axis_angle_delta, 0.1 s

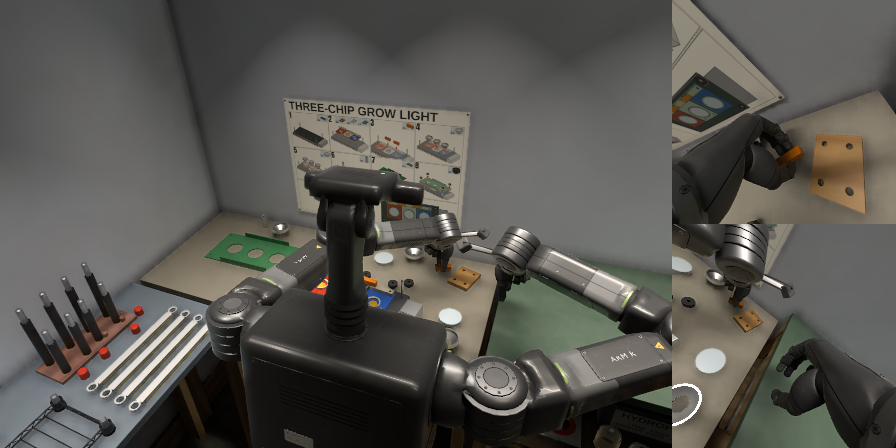R 480 -209 154, 0 0 -100, 100 -3 0, 26, tips 14 26 124, 23 67 125, 6 67 125, -10 41 66, -22 39 60. L 693 -29 29, 0 0 -100, -95 -31 0, 18, tips 15 -30 124, 24 -63 125, 6 -62 125, -10 -40 66, -21 -39 60. Base. Camera -407 -222 896, 76 37 -54, 39 -92 -7

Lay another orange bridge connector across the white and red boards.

right position: 0.0 0.0 0.0; gripper: 2.6; thumb: 0.0 0.0 0.0; index: 0.0 0.1 0.0; middle: 0.1 0.0 0.0; ring: 0.0 0.0 -0.1; little: 0.0 0.0 0.0
left position: 0.0 0.0 -0.2; rotation: -0.35 -0.65 0.67 0.1; gripper: 1.1; thumb: 0.0 -0.3 0.0; index: 0.0 0.5 0.0; middle: 0.0 0.5 0.0; little: 0.0 0.0 -0.1
base: 0.0 0.0 0.0
